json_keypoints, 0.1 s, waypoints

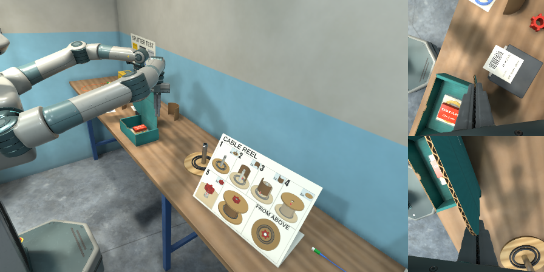R 692 -107 182, -11 -15 -98, 86 -51 -2, 2. L 700 153 181, -10 15 -98, 89 46 -2, 2. Base. Camera 95 -1136 755, 59 63 -51, 76 -64 8
{"right": {"points": [705.4, -88.6, 299.7, 682.6, -101.1, 182.0, 701.5, -112.2, 181.6]}, "left": {"points": [712.2, 134.2, 299.4, 709.6, 157.5, 181.2, 690.2, 147.5, 181.6]}, "base": [0.0, 0.0, 0.000]}

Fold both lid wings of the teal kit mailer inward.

{"right": {"points": [697.6, -83.2, 299.8, 673.4, -85.9, 181.8, 684.1, -102.7, 181.7]}, "left": {"points": [702.3, 129.5, 299.4, 690.3, 149.2, 181.2, 678.6, 133.0, 181.4]}, "base": [-0.1, 0.8, 0.000]}
